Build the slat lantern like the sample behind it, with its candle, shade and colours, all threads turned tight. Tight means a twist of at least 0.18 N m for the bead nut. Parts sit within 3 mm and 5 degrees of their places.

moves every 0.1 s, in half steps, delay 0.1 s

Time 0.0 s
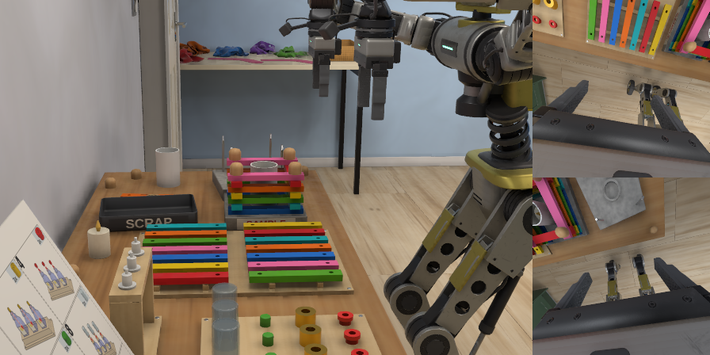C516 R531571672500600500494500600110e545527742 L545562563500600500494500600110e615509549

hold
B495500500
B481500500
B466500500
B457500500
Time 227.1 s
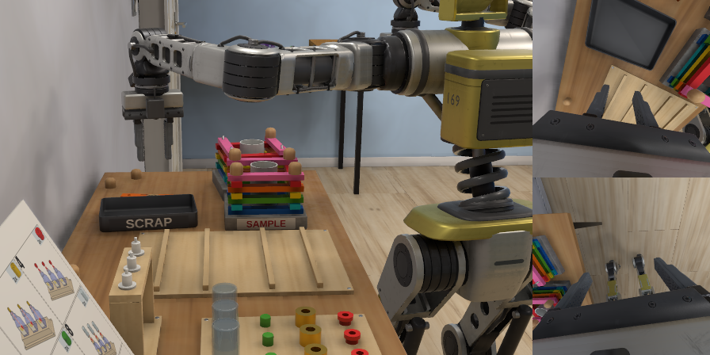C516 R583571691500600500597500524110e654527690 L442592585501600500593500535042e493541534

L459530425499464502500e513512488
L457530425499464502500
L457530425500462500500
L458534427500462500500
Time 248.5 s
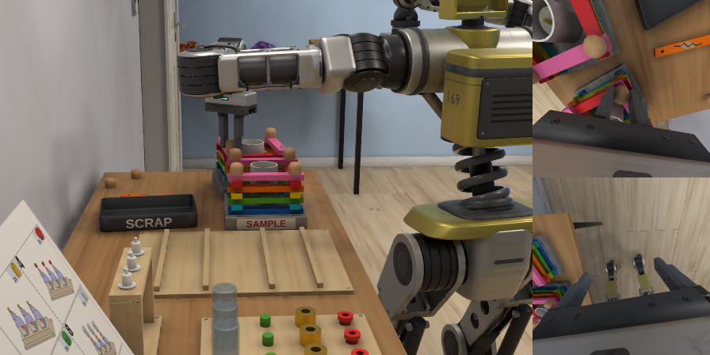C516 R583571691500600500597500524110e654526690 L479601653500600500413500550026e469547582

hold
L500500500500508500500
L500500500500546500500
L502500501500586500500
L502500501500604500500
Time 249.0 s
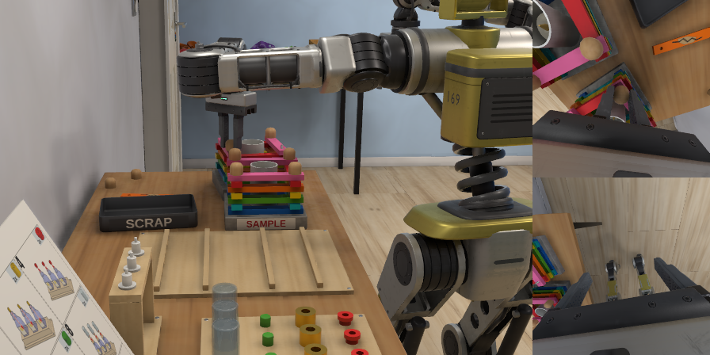C516 R583571691500600500597500524110e654526690 L479601653500600499422500562025e469547582

L502500501501608498500
L502500501501608498500
L502500501500608500500
L502500501500608500500
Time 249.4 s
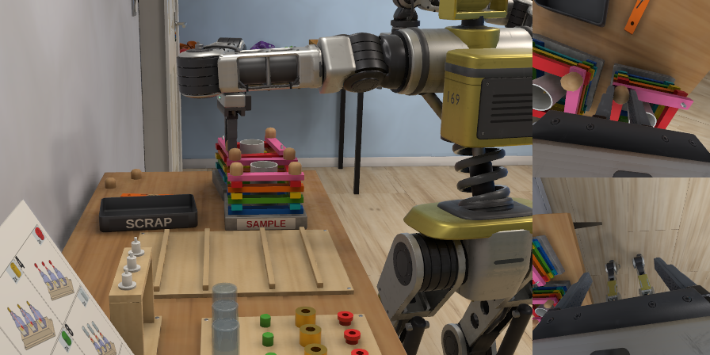C516 R583571691500600500597500524110e654526690 L479601653500600500499500600025e469548582

L503500499501608498500
L501500498501608498500
Re501500498 L501500498500608500500e499492497
L501500498500608500500
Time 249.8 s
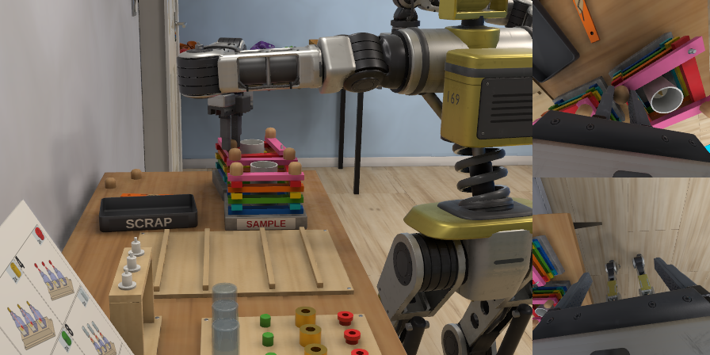C516 R583571691500600500597500524110e654526690 L479601653500600500565500576025e469548582

L501500498500608500500
L501500498500608500500
L501500498500608500500
L501500498500608500500
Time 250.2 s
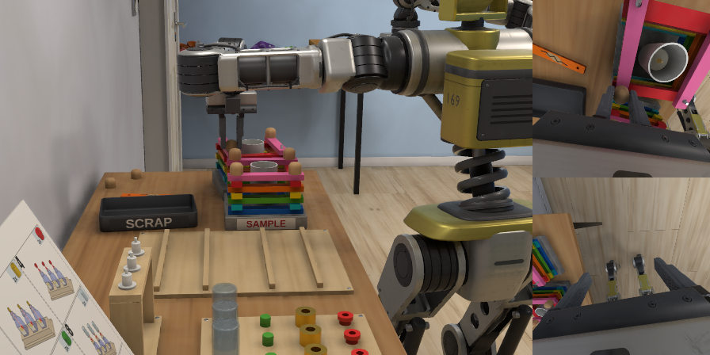C516 R583571691500600500597500524110e654526690 L479601654500600500600500505025e469547582

L499500497500608500500
L499500497500608500500
L499500497500608500500
L499500497500608500500
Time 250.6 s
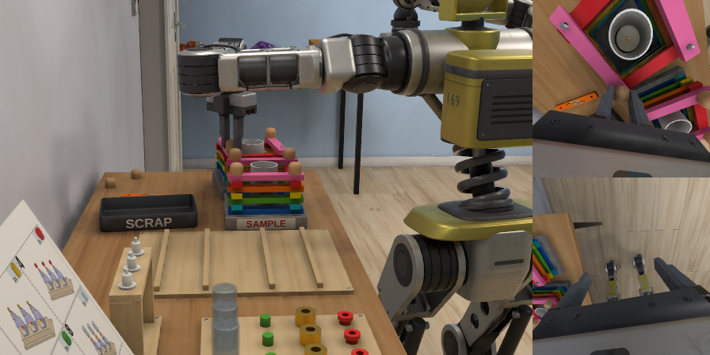C516 R583571691500600500597500524110e654526690 L479601653500600500573500431025e469547582

L498500499500608500500
L498500499500608500500
L498500499500608500500
L498500499500608500500
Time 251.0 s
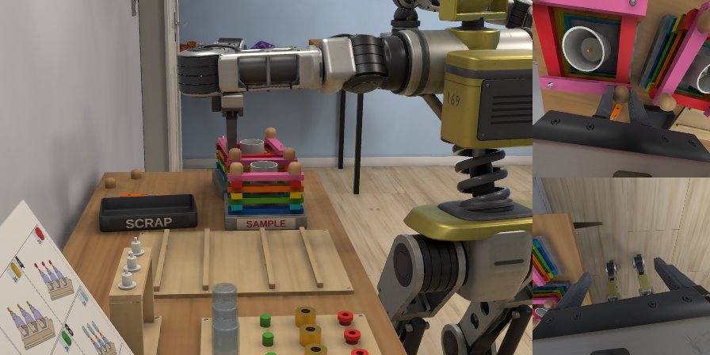C516 R583571691500600500597500524110e654526690 L480601653500600500490500401025e469547582

L498500499500608500500
L498500499500608500500
L497500501500608500500
L497500501500608500500
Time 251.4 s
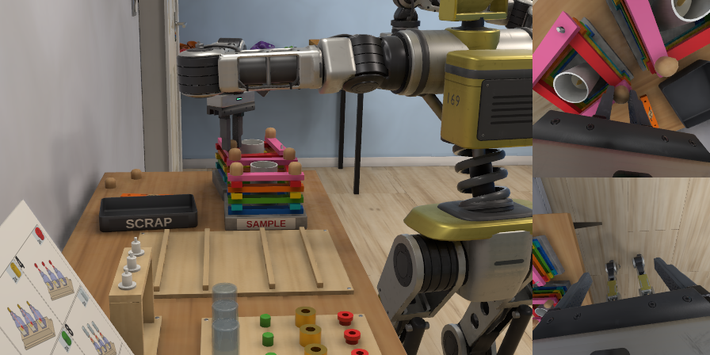C516 R583571691500600500597500524110e654526690 L479601653500600500421500439025e469547582

L499500502502600501500
L499500502502562501500
L499500502500522500500
L499500502500504500500
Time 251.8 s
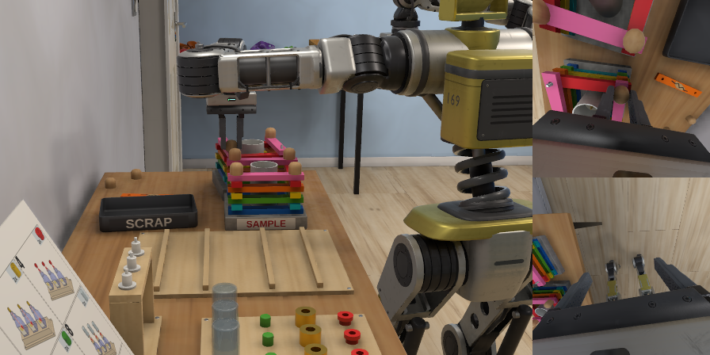C516 R583571691500600500597500524110e654526690 L479601653500600500400500491025e469548582

hold
L499500502500500500510
hold
L500500500500492500500
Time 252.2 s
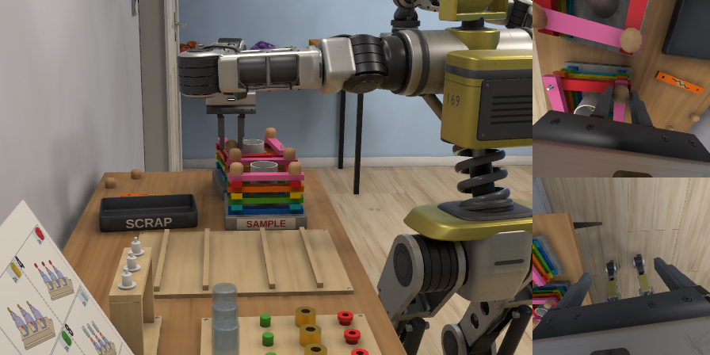C516 R583571691500600500597500524110e654526690 L479601653500600500400500493035e469548582

L501500498500454500500
L501500498500414500500
L500500500500396500500
L500500500500392500500
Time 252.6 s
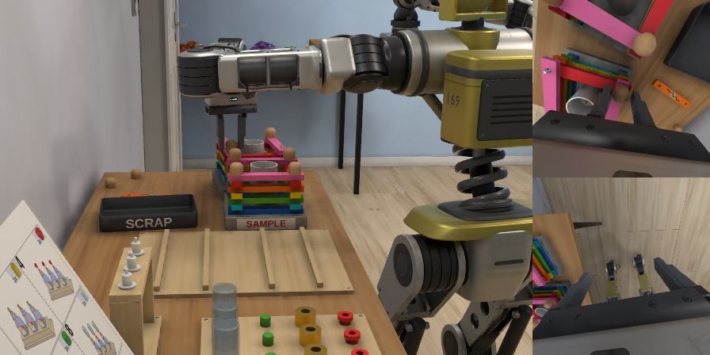C516 R583571691500600500597500524110e654526690 L479601653500600500412500452035e469548582

L500500500500392500500
L500500500500392500500
L500500500500392500500
L500500500500392500500
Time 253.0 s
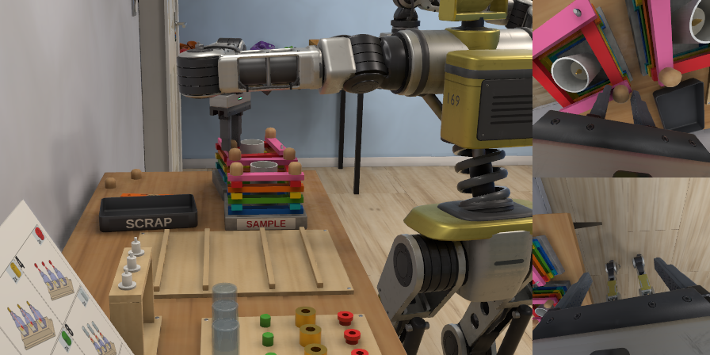C516 R583571691500600500597500524110e654526690 L479601653500600500474500403035e469548582

L500500500500392500500
L500500500500392500500
L500500500500392500500
L500500500498392499500
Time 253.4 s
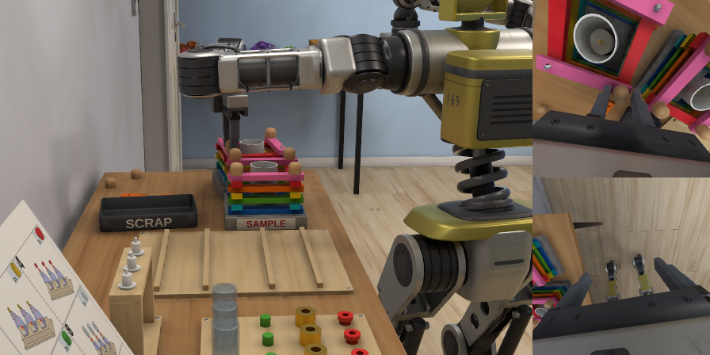C516 R583571691500600500597500524110e654526690 L479601653500600500544500410035e469548582

L500500500498392499500
L502500501500392500500
L500500500500392500500
L500500500500392500500
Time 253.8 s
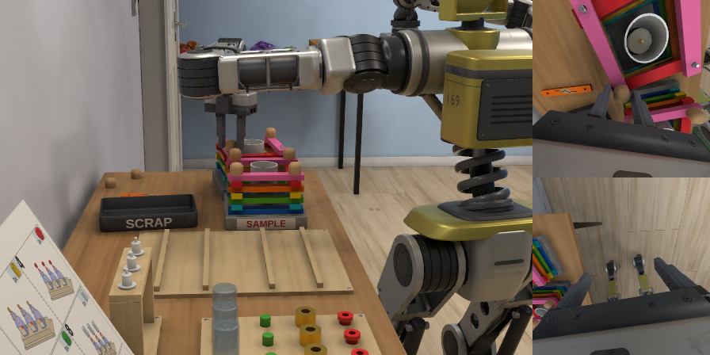C516 R583571691500600500597500524110e654526690 L479601653500600500598500480035e469548582

L500500500500392500500
L500500500500392500500
L500500500500392500500
L500500500500392500500
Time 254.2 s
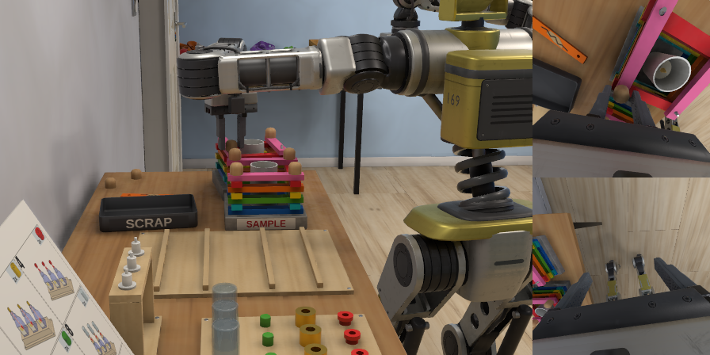C516 R583571691500600500597500524110e654526690 L479601653500600500587500549035e469548582

L500500500500392500500
L500500500500392500500
L500500500500392500500
L500500500500392500500
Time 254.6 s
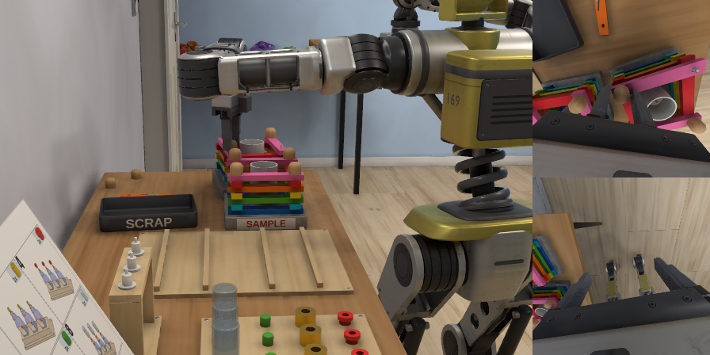C516 R583571691500600500597500524110e654526690 L479601653500600500515500599035e469549582

L500500500500392500500e498494499
L500500500500392500500
L500500500500392500500
L500502500500400500500
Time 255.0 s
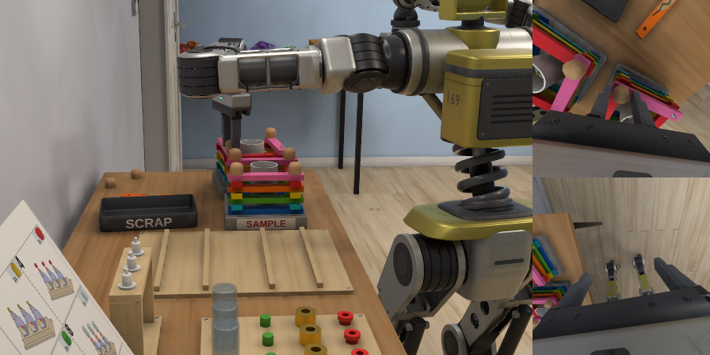C516 R583571691500600500597500524110e654526690 L479601653500600500438500579035e469548582

L500500500500438500500
L500498500500478500500
hold
L500500500500500500465
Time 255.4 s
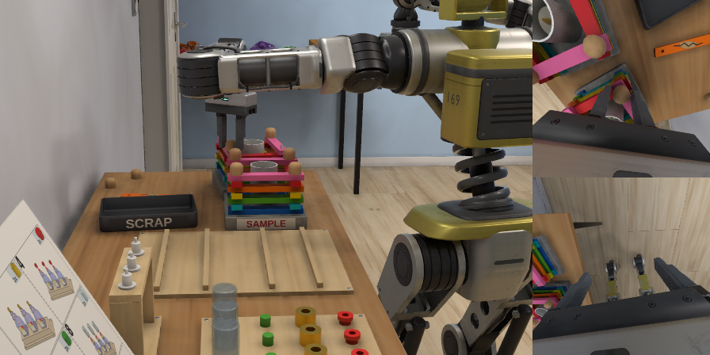C516 R583571691500600500597500524110e654526690 L479601653500600499413500550035e469548582

hold
hold
hold
L500500500500508500500
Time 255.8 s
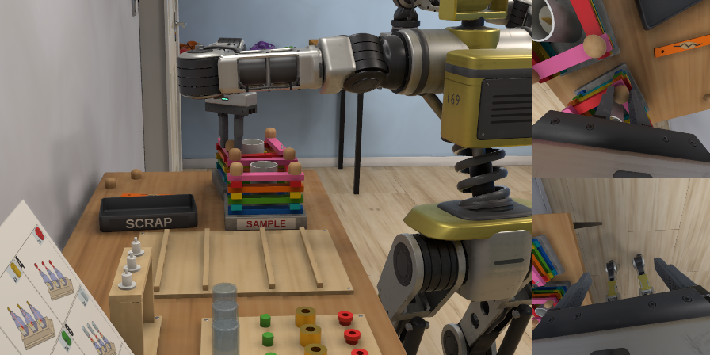C516 R583571691500600500597500524110e654526690 L479601653500600499413500550025e469548582

L500500500502546501500
L500500500500586500500
L500500500500604500500
L502500501500608500500
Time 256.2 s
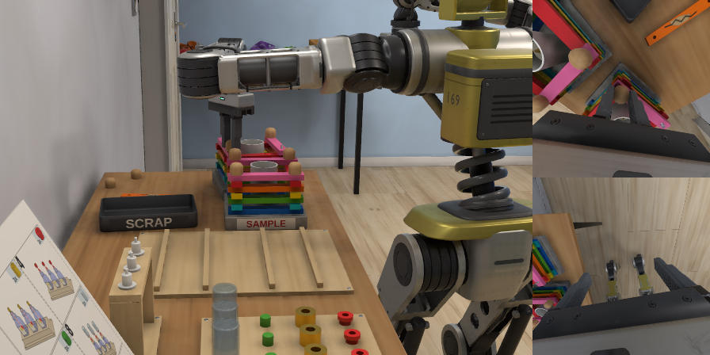C516 R583571691500600500597500524110e654526690 L479601653500600500442500582025e469548582

L502500501500608500500
L502500501500608500500
L500500500500608500500
L500500500500608500500
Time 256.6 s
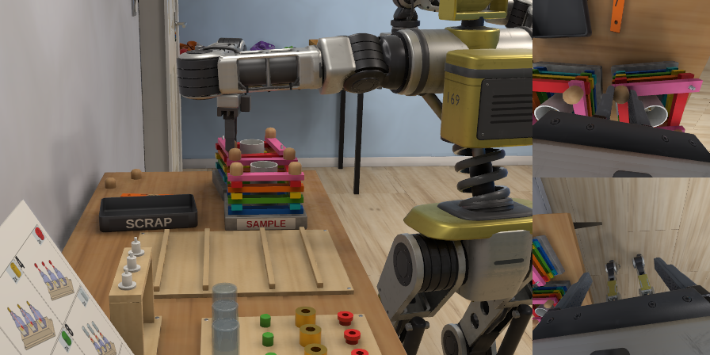C516 R583571691500600500597500524110e654526690 L479601653500600500529500596025e469548582

L501500498500608500500
L501500498500608500500
L501500498500608500500
L501500498500608500500
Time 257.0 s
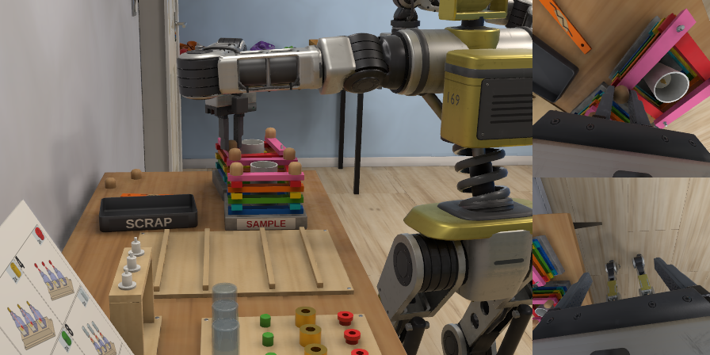C516 R583571691500600500597500524110e654526690 L479601653500600500590500545025e469548582

L501500498500608500500
L501500498500608500500
L501500498500608500500
L499500497500608500500
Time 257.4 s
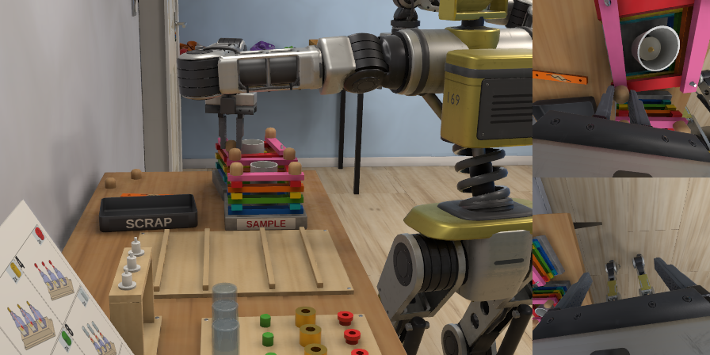C516 R583571691500600500597500524110e654526690 L479601653500600500597500475025e469548582

L499500497500608500500
L499500497500608500500
L498500499500608500500
L498500499500608500500e497494501
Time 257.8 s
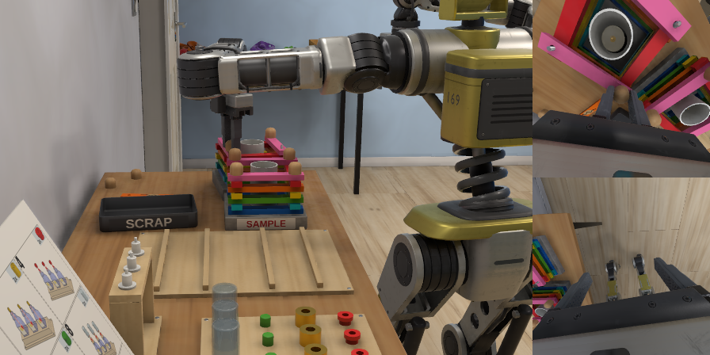C516 R583571691500600500597500524110e654526690 L479601653500600500549500413025e469548582

L498500499500608500500
L498500499499608502500
L498500499500608500500
L498500499500608500500
